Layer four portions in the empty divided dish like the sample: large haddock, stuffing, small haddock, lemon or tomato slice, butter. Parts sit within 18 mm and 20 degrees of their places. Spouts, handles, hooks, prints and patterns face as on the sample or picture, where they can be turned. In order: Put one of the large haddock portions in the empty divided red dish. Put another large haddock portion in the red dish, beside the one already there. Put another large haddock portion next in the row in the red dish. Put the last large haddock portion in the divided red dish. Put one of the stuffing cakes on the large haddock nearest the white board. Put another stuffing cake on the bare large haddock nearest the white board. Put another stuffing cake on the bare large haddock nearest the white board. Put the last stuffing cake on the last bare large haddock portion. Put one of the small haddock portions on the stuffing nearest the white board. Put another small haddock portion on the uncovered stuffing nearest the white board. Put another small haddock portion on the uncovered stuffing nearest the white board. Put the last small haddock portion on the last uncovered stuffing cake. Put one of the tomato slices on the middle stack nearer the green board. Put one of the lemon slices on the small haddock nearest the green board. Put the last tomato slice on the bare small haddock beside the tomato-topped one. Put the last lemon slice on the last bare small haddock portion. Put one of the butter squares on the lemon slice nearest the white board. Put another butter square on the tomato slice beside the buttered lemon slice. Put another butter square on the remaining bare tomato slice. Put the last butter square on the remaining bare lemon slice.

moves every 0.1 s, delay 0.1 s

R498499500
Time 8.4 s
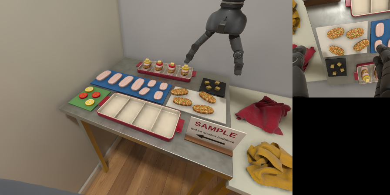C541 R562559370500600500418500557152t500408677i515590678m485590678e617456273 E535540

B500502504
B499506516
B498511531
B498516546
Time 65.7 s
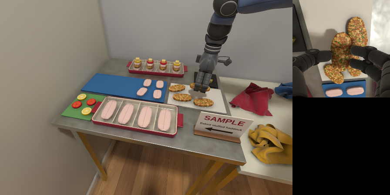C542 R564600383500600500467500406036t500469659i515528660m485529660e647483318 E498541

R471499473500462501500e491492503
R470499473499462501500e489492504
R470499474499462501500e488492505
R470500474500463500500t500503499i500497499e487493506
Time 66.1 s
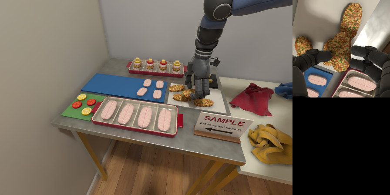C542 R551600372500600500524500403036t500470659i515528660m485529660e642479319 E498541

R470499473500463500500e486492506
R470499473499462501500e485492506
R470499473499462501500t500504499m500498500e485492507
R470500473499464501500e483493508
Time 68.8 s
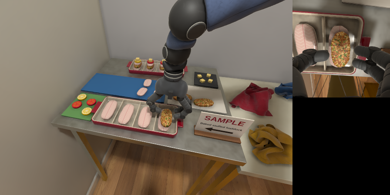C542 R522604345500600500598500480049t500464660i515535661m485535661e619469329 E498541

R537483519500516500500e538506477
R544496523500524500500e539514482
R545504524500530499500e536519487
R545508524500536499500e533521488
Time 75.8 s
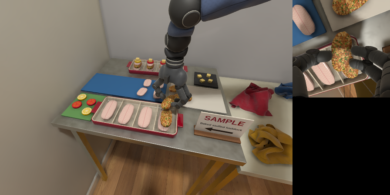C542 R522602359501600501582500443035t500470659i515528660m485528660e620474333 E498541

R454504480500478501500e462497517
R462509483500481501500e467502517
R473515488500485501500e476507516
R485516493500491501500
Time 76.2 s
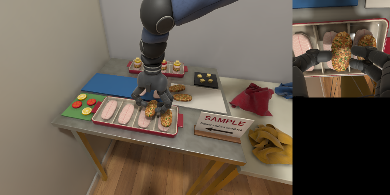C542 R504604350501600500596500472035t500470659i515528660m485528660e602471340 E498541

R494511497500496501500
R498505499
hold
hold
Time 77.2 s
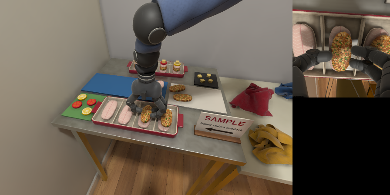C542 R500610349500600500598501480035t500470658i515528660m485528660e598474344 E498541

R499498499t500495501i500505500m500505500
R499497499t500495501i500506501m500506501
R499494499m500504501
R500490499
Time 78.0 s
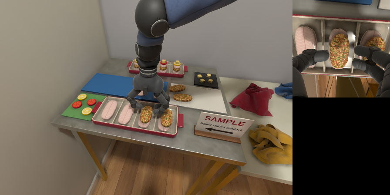C542 R502604352499600500598501480048t500464659i515535661m485535661e602472341 E498541

R529495535500513499500
R530499536500518499500
R529501536500522499500
R530501535501525499500e521512498
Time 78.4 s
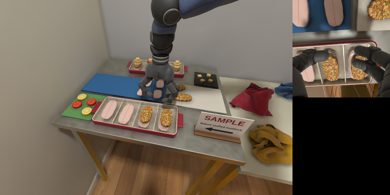C542 R514602366499600500593500463049t500464659i515535661m485535661e612474337 E498541

R530501535501526499500e519511498
R530501535501526499500e517512499
R529502536501526499500e515513500
R529503536501527499500e513513501
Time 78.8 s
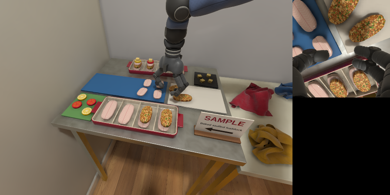C542 R527603382500600499573500431049t500464659i515535661m485535661e620479337 E498541

R527505533501526499500e511513503
R523507528501523499500e509513504
R516510519501519499500
R508511510501515500500
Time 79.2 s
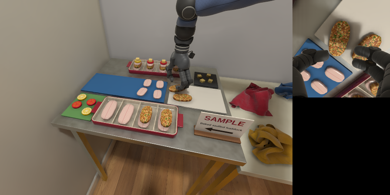C542 R539605396500600499542500409049t500464659i515535661m485535661e625484337 E498541

R502508504501510500500
R500503501
R499499499
hold
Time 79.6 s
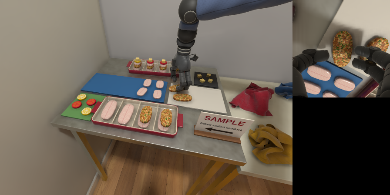C542 R542609400500600500527500404049t500464659i515535661m485535661e626488339 E498541

hold
R499503499500501500500
R499508500
R499509500
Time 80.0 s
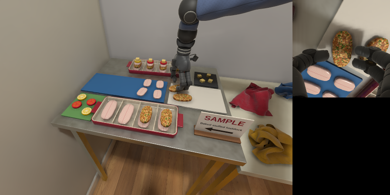C542 R542610400500600500527500404049t500464659i515535661m485535661e626488339 E498541

R498507499
R498504500
R498501501
R499499501
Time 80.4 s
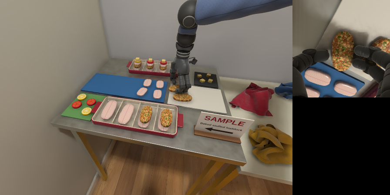C542 R541613400500600500527500404049t500464659i515535661m485535661e626490340 E498541

hold
hold
hold
R499498498500500499500t500508499i500492499m500492499
Rt500501500i500499500m500499500
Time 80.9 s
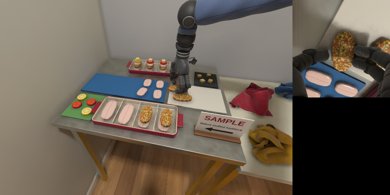C542 R541614401500600500527500404049t500464659i515535661m485535661e626490341 E498541

R499499498t500501499i500499499m500499499
Rt500504498i500496498m500497498
Rt500505499i500496499m500496499
Rt500505500i500495500m500495500
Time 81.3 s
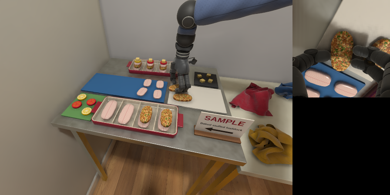C542 R542614400500600500527500404041t500468658i515532660m485531660e626490341 E498541

Rt500501500i500499500m500499500
Rt500502499i500498499m500499499
Rm500498499
Rt500503499i500497499
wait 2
R499495499
R499491498
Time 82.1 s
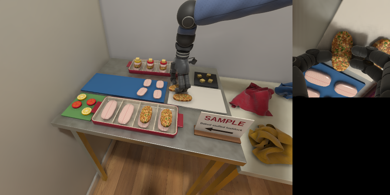C542 R542614400500600500527500404037t500470659i515529660m485529660e625490341 E498541

R495483496e499492496
R489478492500501500500e496488495
R477478483500508500500e491490499
R467482476500516500500e488494503
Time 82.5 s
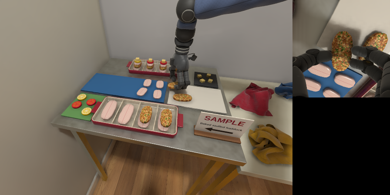C542 R538607398500600500525500403036t500470659i515529660m485529660e625486339 E498541

R461489472500524500500t500503499m500498500e485498508
R460494471500531500500e483501511
R461497471499535500500e482503513
R463498472499537500500e482504513
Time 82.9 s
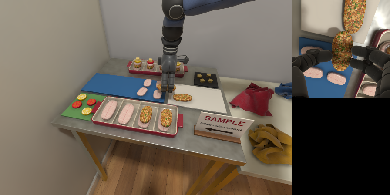C542 R522603386500600501486501401036t500470659i515529660m485529660e618484341 E498541

R463498473500538500500e481505513
R463498472500538500500m500497499e480505513
R463497473500538500500e479505513
R463497473499538500500e478504513
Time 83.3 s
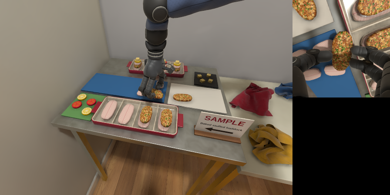C542 R507602374501600501435501424036t500471659i515529660m485529660e609484346 E498541

R463498473499538501500e476505512
R464498473500537501500e475505512
R464500473500537500500e473506513
R463503473500536500500e470508514
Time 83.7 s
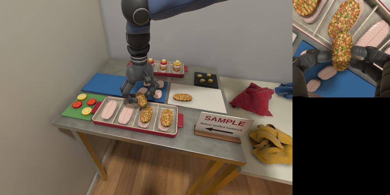C542 R491602363500600500405500470035t500471659i515529660m485528660e597485352 E498541

R466508475500533500500e471511514
R475513481500527500500e478513513
R484516487500519501500e487515511
R493513494500509501500e496512508
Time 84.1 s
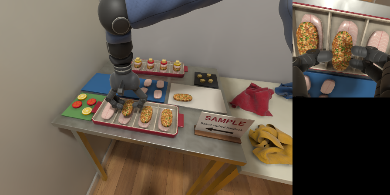C542 R479607354501600500401501515035t500471659i515529660m485528660e584488357 E498541

R498507498
hold
R499500499
hold
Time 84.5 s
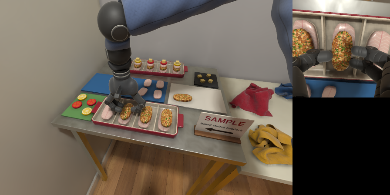C542 R478610353500600500402500519035t500471659i515529660m485528660e582491359 E498541

hold
R499500499t500502499m500498499
Rt500501500i500499500m500499500
Rt500499500i500501500m500501500
Rt500497500i500503500m500503500
R499498499t500496500i500504500m500504500
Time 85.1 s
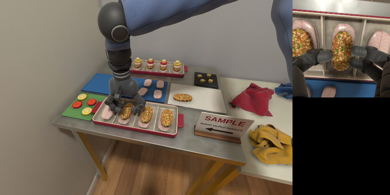C542 R478610353500600500402500519035t500471659i515529660m485528660e582491359 E498541

R499496499t500494501i500505501m500506501
R500491499i500504501
R502487500e506492494
R512483504e513477484
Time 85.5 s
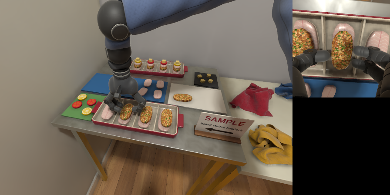C542 R478609353500600500402500519047t500465659i515534661m485534661e582491359 E498541

R523482508e524474479
R535485513500493500500e537485481
R544493516499484500500e545498485
R549498519499476500500e547502485
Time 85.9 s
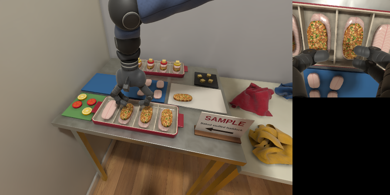C542 R488602357500600500401500515048t500464660i515535661m485535661e592482351 E498541

R548500518500470500500e544502484
R546501517501466499500e539502483
R544500516501464499500e536502483
R543501516500463499500e534502483
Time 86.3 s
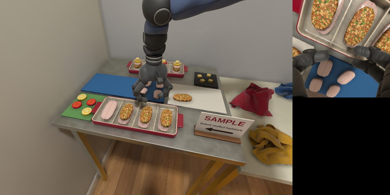C542 R509602365499600500404499473048t500464660i515535661m485535661e611482344 E498541

R543500516500463500500e533503483
R543502516500463500500e533504482
R543502516501463499500
R541504516501464499500
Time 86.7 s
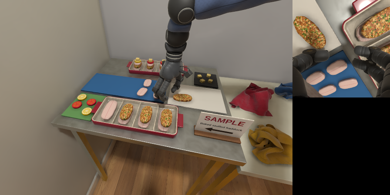C542 R528603373499600499432499427048t500464660i515535661m485535661e626483336 E498541

R536506514501465499500
R527510510501469499500e519514495
R515511505500475499500
R506510502500483499500
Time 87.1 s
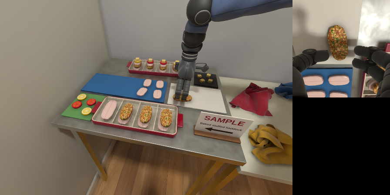C542 R543606379499600500477500403048t500464660i515535661m485535661e636487331 E498541

hold
hold
hold
hold
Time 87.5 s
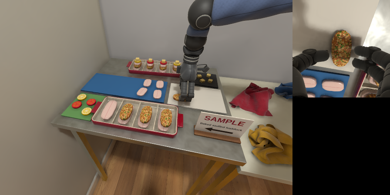C542 R545609380500600500492500400048t500464660i515535661m485535661e637489332 E498541

R500504499
R500509498
R500510498
R499507499
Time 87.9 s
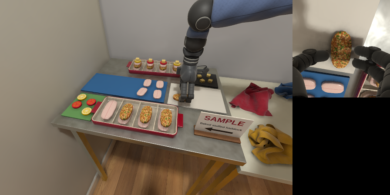C542 R545611380500600500491500400048t500464660i515535661m485535661e637490332 E498541

R499503499
hold
hold
Rt500504499i500496499m500496499
Rt500511499i500489499m500489499
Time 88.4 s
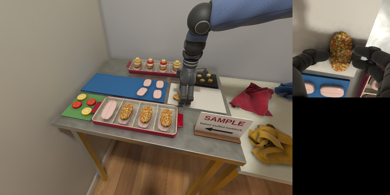C542 R546614380500600500491500400048t500464660i515535661m485535661e637491333 E498541

R499499499t500501500i500499500m500499500
Rt500503500i500498500m500497500
Rt500502499i500499499m500498499
Rt500504498i500496498m500496498
Ri500497499
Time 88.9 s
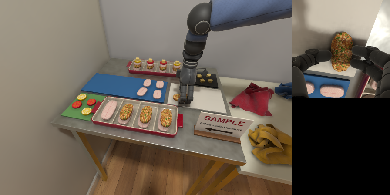C542 R546614380500600500491500400038t500469659i515530660m485530660e637491333 E498541

Rm500497499
hold
hold
R499495499
R498490499
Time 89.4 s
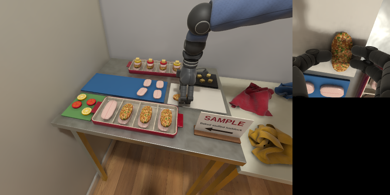C542 R546614380500600500491500400037t500470659i515529660m485529660e637491333 E498541

R493482498
R484477495500501500500e492487498
R468478491500506500500e480486506
R453483488500513500500e471488514
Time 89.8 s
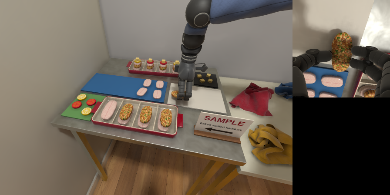C542 R541606378500600500490500401036t500470658i515529660m485529660e635488332 E498541

R446490487500521500500e463493521
R445495486500526500500e461497523
R444498486500530500500e460499523
R444498485500533500500e459502523
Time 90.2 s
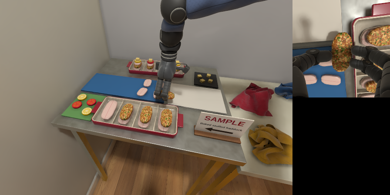C542 R518603373501600500458500409036t500470658i515529660m485529660e619483340 E498541

R444497485500534500500i500498499e458503522
R444497486500534501500e457503520
R445497487500534501500e457504518
R445497486500535501500t500503499e456507518
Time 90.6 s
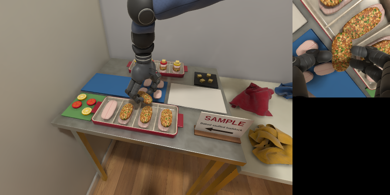C542 R495602367501600500419500441036t500470658i515529660m485529660e599482349 E498541

R444498485500535500500m500498499e454508517
R445499486500534500500e452508515
R447502486500531500500e454510514
R451506487501528501500e458513513
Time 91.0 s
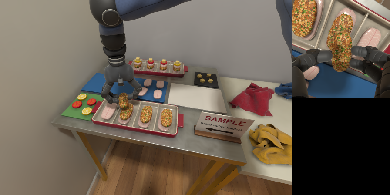C542 R471602361501600499401501488035t500470658i515529660m485529660e578484356 E498541

R463512490501523501500e468515511
R476517493500517501500
R488514497500510501500
R496509498
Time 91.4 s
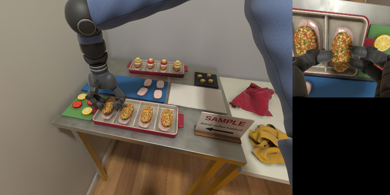C542 R458608357500600499402501519035t500471658i515528660m485529660e562489360 E498541

R499504499
hold
hold
hold
Rt500501500m500499500
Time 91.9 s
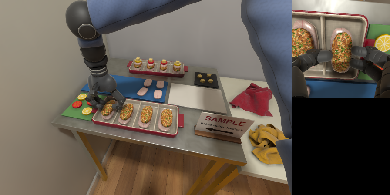C542 R457610357500600500402500520035t500471658i515528660m485529660e561492362 E498541

R500500499t500499500i500499500m500499500
Rt500498500i500502500m500502500
Rt500497500i500504500m500504500
R499498499t500496500i500505500m500505500
